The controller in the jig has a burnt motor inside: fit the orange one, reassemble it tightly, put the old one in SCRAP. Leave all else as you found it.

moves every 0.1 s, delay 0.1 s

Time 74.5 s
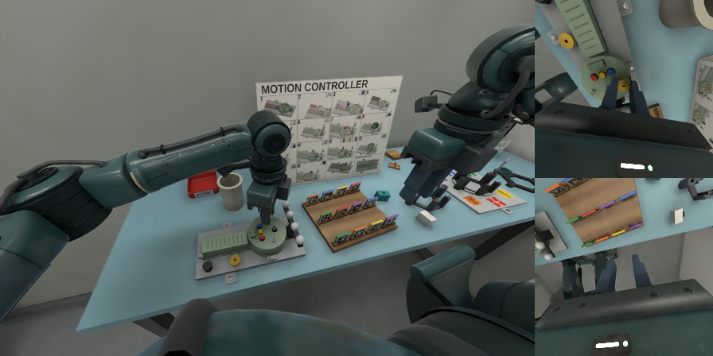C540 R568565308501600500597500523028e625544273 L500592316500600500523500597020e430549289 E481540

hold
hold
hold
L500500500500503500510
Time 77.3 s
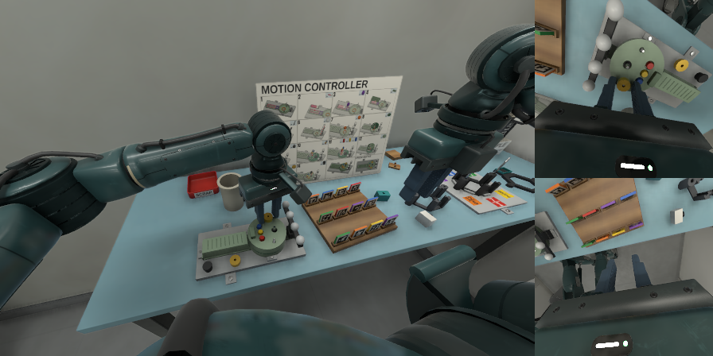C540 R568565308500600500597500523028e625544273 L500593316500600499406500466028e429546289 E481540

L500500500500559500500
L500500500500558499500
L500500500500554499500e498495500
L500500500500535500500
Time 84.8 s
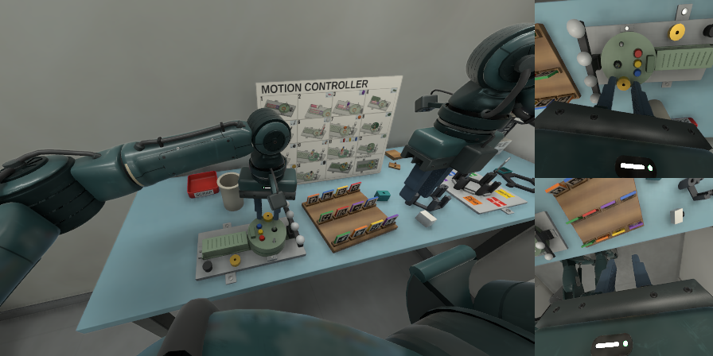C540 R568565308501600500597500523028e625544273 L500592316500600499401500517028e429545289 E481540

L500500500500536500500
hold
hold
hold
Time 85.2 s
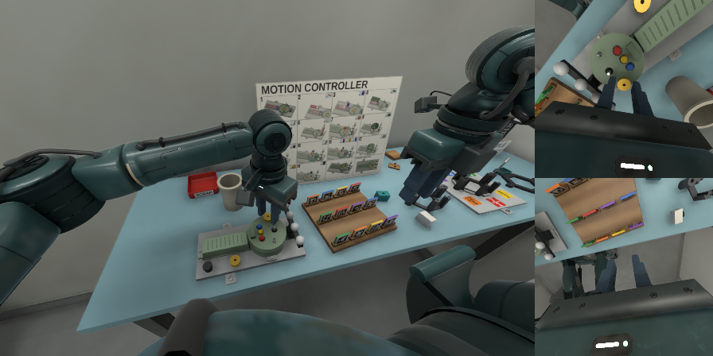C540 R568565308500600500597500523028e625544273 L500592316500600499424500565028e430545289 E481540

L500500500500500500500
L500500500500500500472
hold
hold
hold
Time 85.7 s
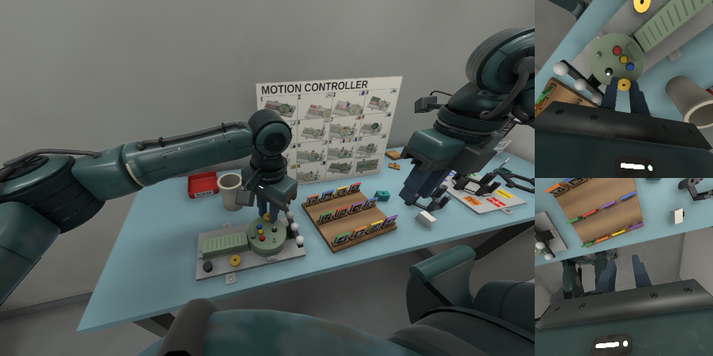C540 R568565308501600500597500523028e625544273 L500592316500600499424500564021e430545289 E481540

L500500500500496500500
L500500500500477500500
L500500500500457500500
L500500500500445500500e499498500
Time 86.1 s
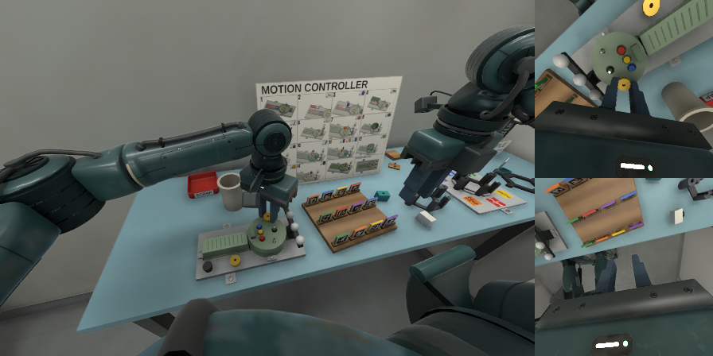C540 R568565308500600500597500523028e625544273 L500592316500600499412500547020e430545289 E481540

L500500500500443500500
L500500500500442500500
L500500500500443500500
L500500500500443500500
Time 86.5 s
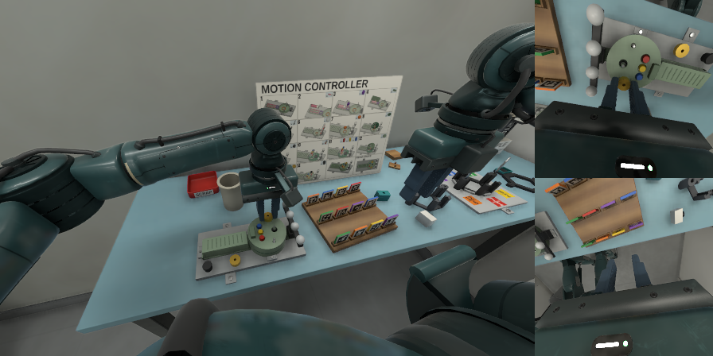C540 R568565308501600500597500523028e625544273 L500592316500600499405500468020e429544289 E481540

L500500500500443500500
L500500500500443501500e501500500
L500500500500443501500
L500500500500443500500
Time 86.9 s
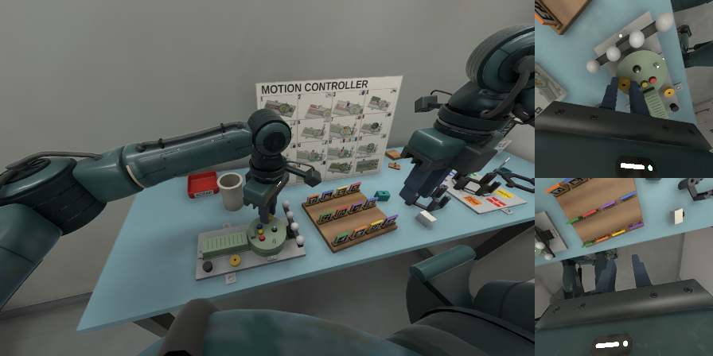C540 R568565308500600500597500523028e625544273 L500592316500600499458500409020e430546289 E481540

L500501500500442500500e500501500
L500501500500443500500
L500501500500443500500
L500501500500443500500e500501500
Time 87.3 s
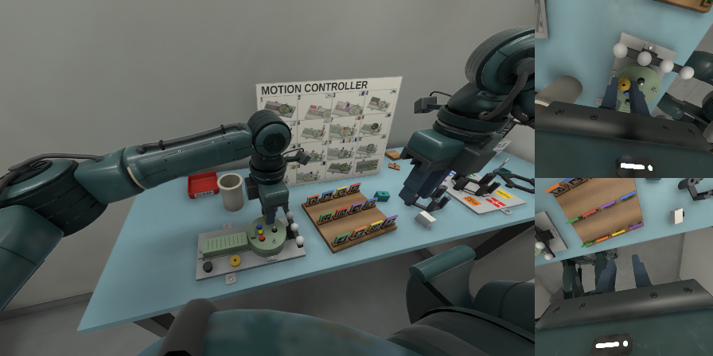C540 R568566308500600500597500523028e625544273 L500592316500600500538499407020e430546289 E481540

L500501500500442500500
L500501500500442500500
L500501500500443500500e500502500
L500501500500443500500
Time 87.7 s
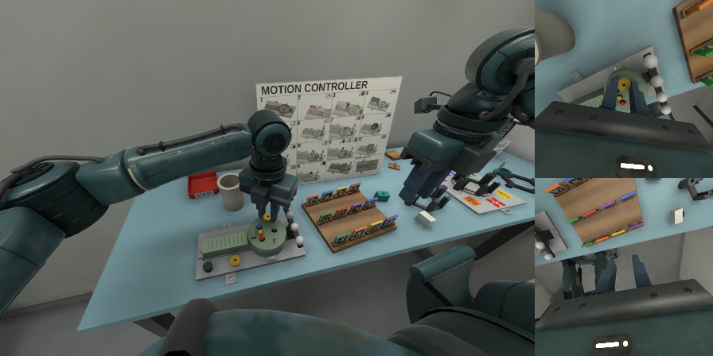C540 R568566308500600500597500523028e625544273 L500592316500600500594500465020e430547289 E481540

L500501500500443500500
L500501500500443500500e500502500
L500501500500442500500
L500501500500443500500
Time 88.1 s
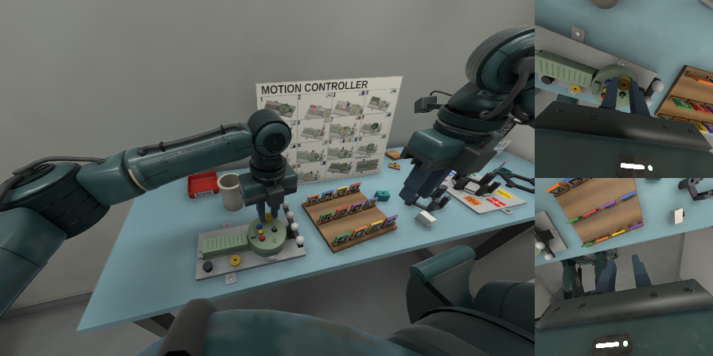C540 R568565308501600500597500523028e625544273 L500592316500600500590500544020e430548289 E481540

L500501500500446500500
L500499500499465500500
L500497500
L500497500500498500500
